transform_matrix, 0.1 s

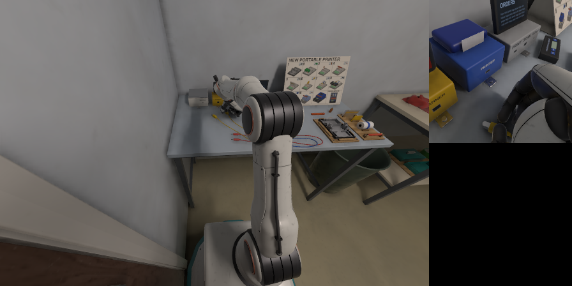R 802 27 12, 33 28 -90, 39 -91 -14, 0, tips 25 53 154, 26 81 157, 9 61 105, -14 57 94, -30 56 84. Base. Camera 21 152 562, 68 -4 -73, -5 -100 0
matrix: 0.861 0.390 0.327 0.802 0.307 -0.910 0.277 0.027 0.406 -0.138 -0.903 0.012; gripper: 0.000; thumb: 0.025 0.053 0.154; index: 0.026 0.081 0.157; middle: 0.009 0.061 0.105; ring: -0.014 0.057 0.094; little: -0.030 0.056 0.084
base: 0.000 0.000 0.000

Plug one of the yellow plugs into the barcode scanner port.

matrix: 0.862 0.389 0.326 0.802 0.307 -0.911 0.276 0.028 0.404 -0.138 -0.904 0.011; middle: 0.009 0.062 0.105
